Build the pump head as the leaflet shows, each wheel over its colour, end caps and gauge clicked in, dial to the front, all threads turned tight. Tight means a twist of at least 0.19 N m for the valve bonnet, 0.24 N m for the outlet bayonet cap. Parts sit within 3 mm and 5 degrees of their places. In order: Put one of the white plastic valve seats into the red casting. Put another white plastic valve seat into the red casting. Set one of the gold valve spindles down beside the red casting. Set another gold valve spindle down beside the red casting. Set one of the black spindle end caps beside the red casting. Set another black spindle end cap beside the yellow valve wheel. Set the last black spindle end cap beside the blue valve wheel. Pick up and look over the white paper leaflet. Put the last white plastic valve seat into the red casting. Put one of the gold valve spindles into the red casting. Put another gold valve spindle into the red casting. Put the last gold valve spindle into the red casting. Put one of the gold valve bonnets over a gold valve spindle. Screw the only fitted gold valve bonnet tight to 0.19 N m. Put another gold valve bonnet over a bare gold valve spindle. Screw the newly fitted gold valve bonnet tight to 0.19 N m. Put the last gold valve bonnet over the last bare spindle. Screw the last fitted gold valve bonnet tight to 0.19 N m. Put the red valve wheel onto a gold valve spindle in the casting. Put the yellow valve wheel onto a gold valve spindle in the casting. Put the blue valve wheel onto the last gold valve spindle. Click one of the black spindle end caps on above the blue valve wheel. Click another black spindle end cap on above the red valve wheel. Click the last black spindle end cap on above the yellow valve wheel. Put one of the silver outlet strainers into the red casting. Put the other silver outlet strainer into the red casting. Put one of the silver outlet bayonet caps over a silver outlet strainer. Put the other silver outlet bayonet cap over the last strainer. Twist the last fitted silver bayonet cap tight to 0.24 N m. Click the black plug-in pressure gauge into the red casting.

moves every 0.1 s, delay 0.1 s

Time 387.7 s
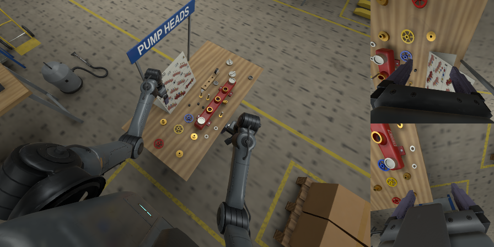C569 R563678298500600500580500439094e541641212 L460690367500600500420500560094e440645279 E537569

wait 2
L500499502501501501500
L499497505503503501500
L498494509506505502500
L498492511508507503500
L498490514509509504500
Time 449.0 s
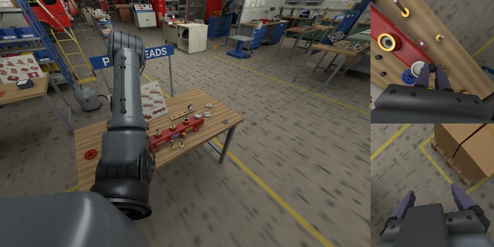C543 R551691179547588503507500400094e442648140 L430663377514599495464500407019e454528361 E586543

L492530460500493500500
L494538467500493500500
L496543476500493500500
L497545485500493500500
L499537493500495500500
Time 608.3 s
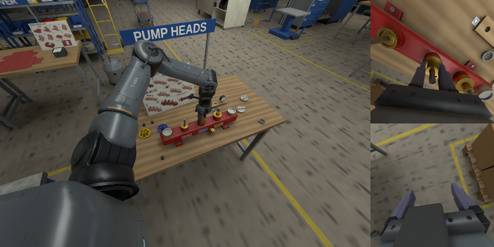C552 R562688193546588512525500403094e462644135 L529661391500600500556500583033e468556369 E575552

L500500500500481500500
hold
L500500500
hold
L500500500500500500481
hold
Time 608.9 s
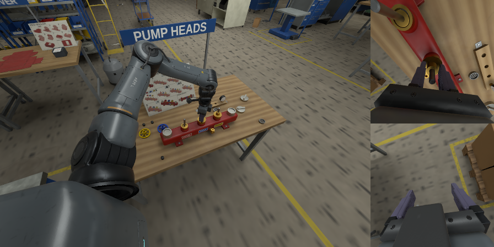C552 R562688193546588512526500403094e462644135 L529661391500600500532500595033e468555369 E575552

hold
hold
hold
hold
L500500500500512500500
L500500500500534500500
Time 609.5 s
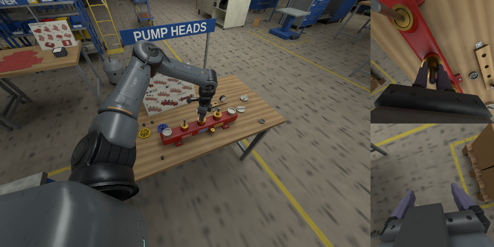C552 R562688193546588512525500403094e462644135 L529661391500600500539500592024e468555368 E575552

L500500500500549500500
L500500500500553500500
L500500500500554500500
L500500500500554500500
L500500501500554500500
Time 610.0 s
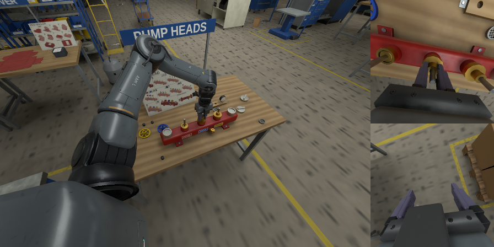C552 R562688193546588512525500403094e462644135 L529661391500600500598500519024e471549367 E575552

L501500501500554500500
L501500501500554500500
L501500501500553500500
L501500501500553500500
L501500501500554500500
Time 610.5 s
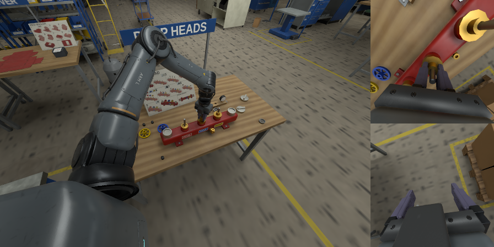C552 R562688193546588512525500403094e462644135 L529661391500600500568500426024e477543364 E575552

L501499500501554500500
L501499500501554500500
L501499500501554500500
L501499500501554500500
L501499500501553501500
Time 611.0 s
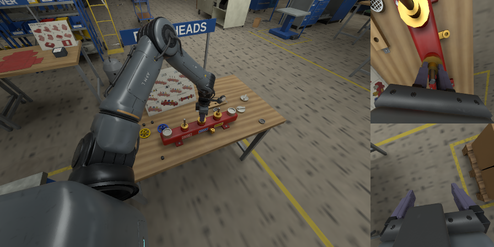C552 R562688193546588512525500403094e462644135 L529661391500600500472500404024e484536359 E575552

L501499500501553501500e509495494
L501499500501554500500e500499499
L501499500500554500500e502499499
L501499500500554500500e505497497
L501499500500553500500
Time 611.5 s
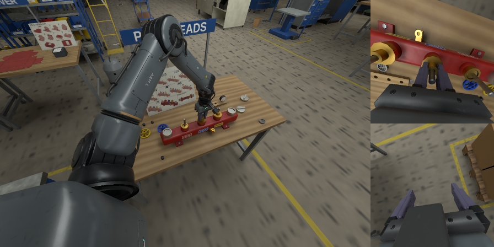C552 R562687193546588512525500403094e462644135 L529661391500600500403500474024e488535357 E575552

L501499500500541500500
L501499500500520500500
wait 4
L501499500500500500510
hold
hold
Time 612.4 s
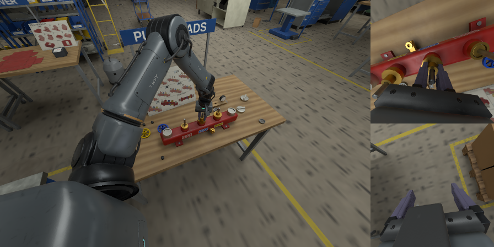C552 R562688193546588512525500403094e462644135 L529661391500600500401500512024e491534355 E575552

hold
hold
L499500500
L499500500500488500500
L499500500500467500500
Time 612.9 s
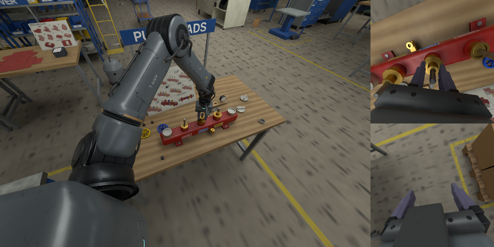C552 R562688193546588512526500403094e462644135 L529661391500600500400500505034e490534355 E575552

L499500500500453500500
L500500500500449500500
L500500500500449500500
L500500500500449500500
L500500500500449500500
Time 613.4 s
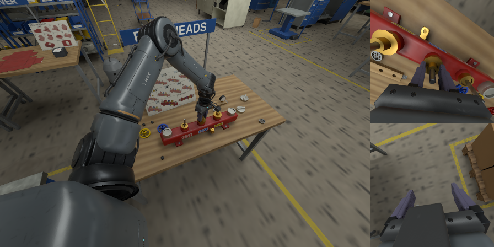C552 R562688193546588512526500403094e462644135 L529661391500600500437500422034e482538360 E575552

L500500500500448500500
L500500500500448500500
L500500500500449500500e487514508
L500501500500449500500
L499501500500449500500
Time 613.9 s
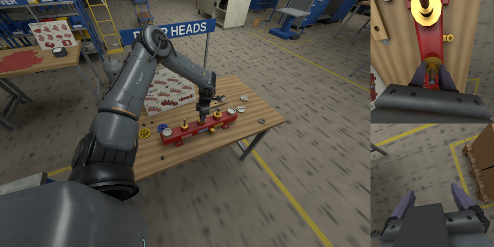C552 R562688193546588512526500403094e462645135 L529661391500600500530500405034e475545365 E575552

L500500500500449500500
L500500500500448500500
L500500500500448500500
L500500500500449500500
L500500500500461500500
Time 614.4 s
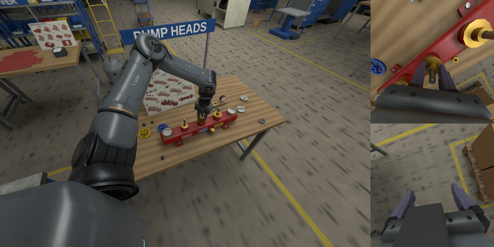C552 R562688193546588512525500403094e462644135 L529661391500600500596500472034e470550367 E575552

L500500500500481500500
L500500500
hold
hold
L500500500500500500480
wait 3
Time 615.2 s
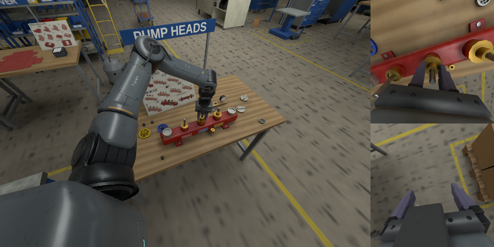C552 R562687193546588512526500403094e462644135 L529661391500600500599500489034e470551367 E575552

hold
hold
hold
hold
L501500500500511500500
L501500500500531500500
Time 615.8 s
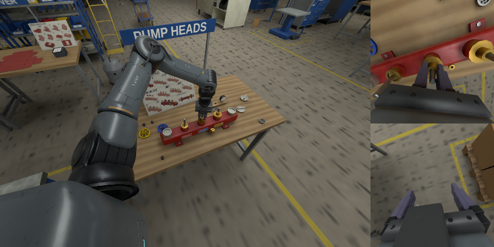C552 R562688193546588512526500403094e462644135 L529661391500600500598500482024e470551367 E575552

L500500500500544500500e504494498
L500500500500548500500
L500500500500548500500
L500500500500548500500
L500500500500549500500
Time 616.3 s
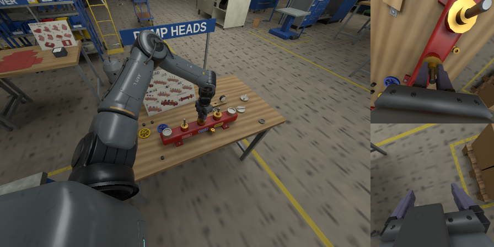C552 R562688193546588512525500403094e462644135 L529661391500600500549500413024e473546365 E575552

L500500500500549501500
L500500500500548501500
L500500500500548500500
L500500500500548500500
L500500500501548500500e511490493
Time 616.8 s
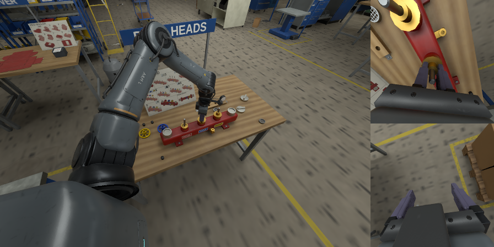C552 R562688193546588512525500403094e462644135 L529661391500600500460500408024e480540362 E575552

L500500500501538500500
L500499501500519500500
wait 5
L501499501
hold
hold
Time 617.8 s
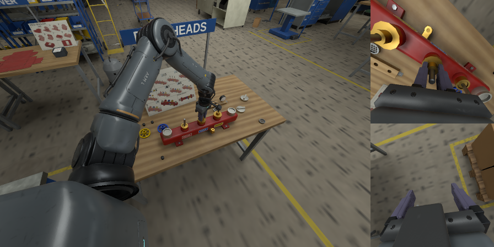C552 R562688193546588512526500403094e462644135 L529661391500600500433500426025e482538360 E575552

L501499501501502500515
hold
hold
hold
hold
hold
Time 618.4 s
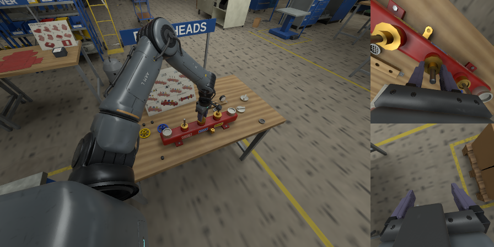C552 R562688193546588512525500403094e462644135 L530661391500600501432501427040e482538360 E575552

L499495499
L500484500
L499473500500498500500
L497465498500496500500
L490460495500494500500
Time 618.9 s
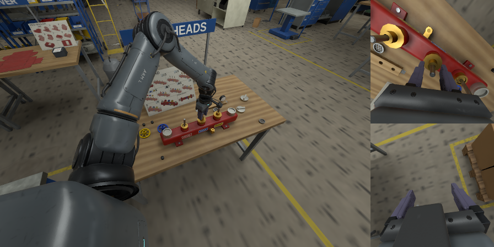C552 R562688193546588512526500403094e462644135 L529652391501600501433501426040e478531358 E575552

L480458491499493500500
L469464486499492501500
L460474483500491501500
L454485480500491500500
L451493478499491500500
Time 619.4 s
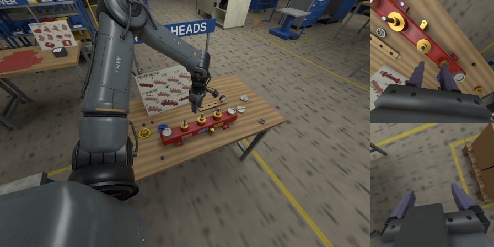C552 R562688193546588512526500403094e462644135 L514634384501600501445501417040e455518353 E575552

L451499478499491501500
L451503479500491501500
L451507479500492500500
L452510479500492500500
L453512479500491501500e463502487
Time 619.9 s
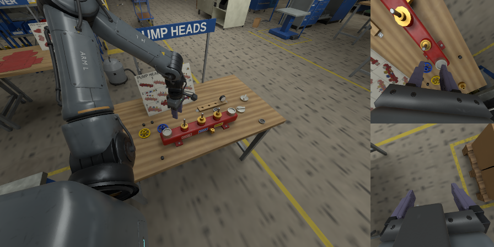C552 R562688193546588512526500403094e462644135 L486635373501600501459501409040e434513345 E575552

L453514479499491501500e464504487
L453516479499492500500
L453517480500492500500
L454519480500491500500
L454520480500491500500
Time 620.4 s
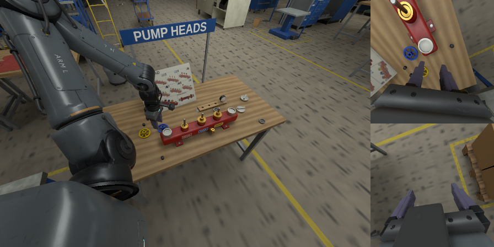C552 R562687193546588512526500403094e462644135 L460643361501600500475500403040e419514337 E575552

L455521480500492501500
L455522480500492501500e491502496
L456524481500491500500e492504498
L456525481500491500500e489509499
L456526481500491500500e485514501
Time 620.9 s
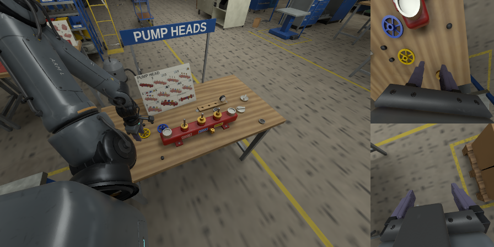C552 R562688193546588512526500403094e462645135 L436656351501600500491500400040e412517335 E575552

L458527481500491500500e491515508
L459530482500492501500e503519520
L461532483500492501500e500525522
L468532486500492500500
L478529491500494500500
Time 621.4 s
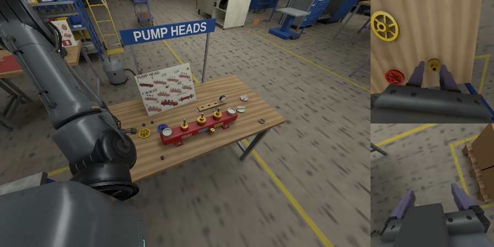C552 R562687193546588512526500403094e462644135 L414672341500600500508500400040e409529343 E575552

L488520495500496500500
L496509498
hold
hold
hold
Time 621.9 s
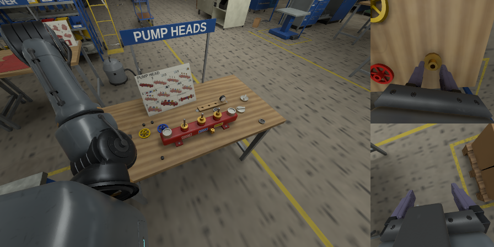C552 R562688193546588512525500403094e462644135 L409680339500600501512501401040e408534346 E575552

L500508499
L500516498
L500517499
L500514500
L500509500e499509503
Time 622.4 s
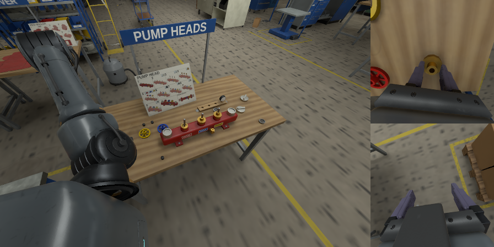C552 R562688193546588512525500403094e462644135 L409687339500600500512500401040e408542350 E575552

Le497503499
hold
hold
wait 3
L500501499
hold
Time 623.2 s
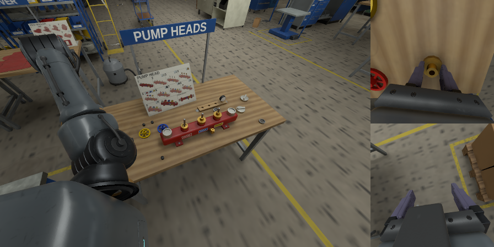C552 R562688193546588512525500403094e462644135 L409687339500600501512500401040e407543349 E575552

L500500500
hold
hold
L500500500500500500474
hold
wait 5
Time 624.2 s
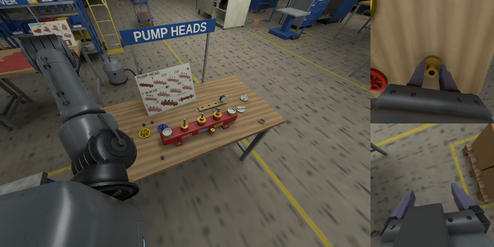C552 R562688193546588512525500403094e462644135 L409687339500600501512501401026e407543349 E575552

hold
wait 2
L500494500
L500484500
L502473501500492500500
L508464504500479500500
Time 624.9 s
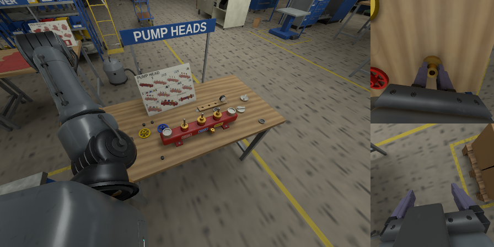C552 R562688193546588512526500403094e462644135 L409683339500600500514500401025e407536346 E575552

L516461508500470500500e509461480
L524463511500466500500e516465485
L530467514500465500500
L533471516500464500500
L535473516500464500500
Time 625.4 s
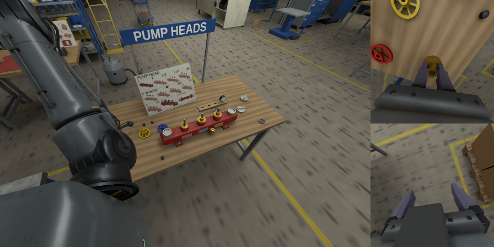C552 R562688193546588512525500403094e462644135 L421663344500600500567500426025e414517337 E575552

L536475516500464500500
L538477517500463499500
L539479518500463499500e504494496
L539480518500464500500e499500499
L540481518500464500500
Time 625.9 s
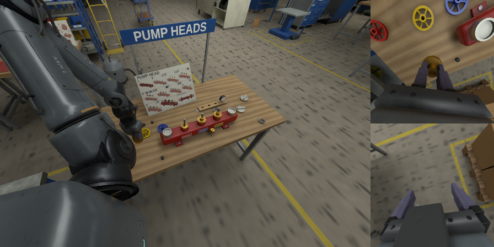C552 R562688193546588512525500403094e462644135 L442650353500600500599500485025e417512334 E575552

L540482519500464500500
L541483519500464500500
L542485519500464499500
L542486519501463499500
L541487519500463500500
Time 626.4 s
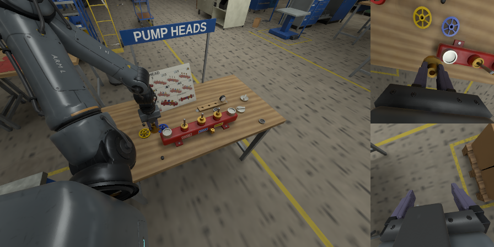C552 R562688193546588512525500403094e462644134 L464641363500600500586500551025e422515340 E575552

L542488519500464500500
L543490519500464500500
L543492519500464500500
L542496519500464500500
L542500519501464499500
